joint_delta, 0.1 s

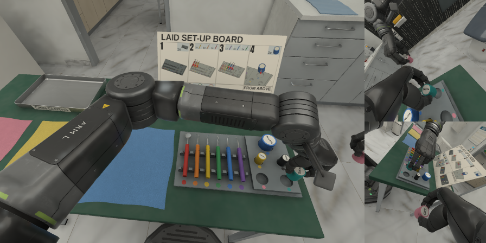R joints 41 93 -43 92 128 -75 -76, 356 -471 104, 0 0 -100, 34 94 0, 25, tips 15 26 124, 24 66 125, 7 66 125, -10 42 56, -22 42 51. L joints 85 -12 -87 89 71 -59 19, 293 -277 95, 0 0 -100, -9 100 0, 24, tips 14 -26 124, 25 -66 126, 6 -65 125, -10 -43 56, -22 -42 51. Torso joints 282. Base. Head 6 49. Camera 92 3 516, 62 7 -78, 10 -100 -1

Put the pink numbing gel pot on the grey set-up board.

R500500500500500500500485t501514496i499493498m500492497r500500501l500500500 L488494489490488509501485t502485496i498510497m500504499r500500500l500500500 B500500500 E501500
